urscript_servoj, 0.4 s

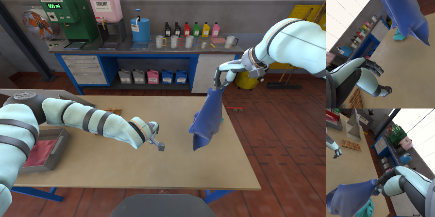R joints 71 78 -48 116 112 -80 45, 451 -207 1234, 0 0 -100, 81 58 0, 0, tips 13 39 103, 18 46 105, 3 43 104. L joints 75 43 -87 128 63 -95 123, 373 41 1022, 0 0 -100, -97 26 0, 39, tips 12 -13 105, 18 -65 105, 3 -65 105. Torso joints 372. Base. Head 0 45. Camera 86 -1 1505, 69 0 -72, 0 -100 0
servoj([1.2464, 1.3612, -0.8299, 2.0285, 1.9631, -1.4030, 0.7793]) # right
rq_move(255) # right
set_thumb([0.013, 0.039, 0.103]) # right
set_index([0.018, 0.046, 0.105]) # right
set_middle([0.003, 0.043, 0.104]) # right
servoj([1.3131, 0.7494, -1.5225, 2.2343, 1.1027, -1.6531, 2.1414]) # left
rq_move(130) # left
set_thumb([0.012, -0.013, 0.105]) # left
set_index([0.018, -0.065, 0.105]) # left
set_middle([0.003, -0.065, 0.105]) # left
set_torso([0.372])
set_base([0.000, 0.000, 0.0000])
set_head([0.0015, 0.7848])

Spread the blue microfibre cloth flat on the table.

servoj([1.2593, 1.2927, -0.7888, 1.9219, 2.1356, -1.4480, 0.4898]) # right
set_thumb([0.018, 0.068, 0.084]) # right
set_index([0.016, 0.024, 0.092]) # right
set_middle([0.004, 0.034, 0.099]) # right
rq_move(129) # left
